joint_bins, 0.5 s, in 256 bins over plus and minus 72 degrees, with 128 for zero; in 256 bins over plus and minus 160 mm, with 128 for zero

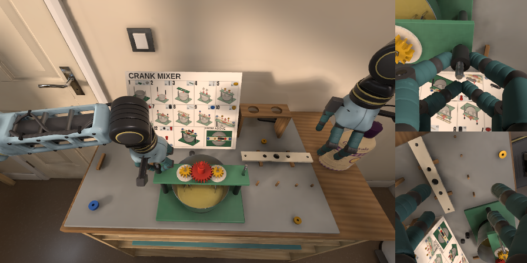R joints 92 77 -83 115 94 -98 -122, 418 -333 1123, 0 0 -100, -94 34 0, 65, tips 18 -41 131, 19 41 131, -19 41 131, -19 -41 131. L joints 81 47 -88 128 71 -86 -10, 401 111 1044, 21 -3 -98, 2 100 -3, 13, tips 19 14 131, 19 -15 131, -19 -5 127, -19 6 128. Torso joints 805. Base. Head 0 50. Camera 131 -1 1500, 64 0 -77, 0 -100 0

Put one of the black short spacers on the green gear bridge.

128 128 128 128 128 128 128 148 128 128 128 128 128 128 128 128 128 128 128 128 129 128 125 128 127 130 129 0 128 128 128 128 128 128 128 128 128 128 128 128 128 128 128 128 128 128
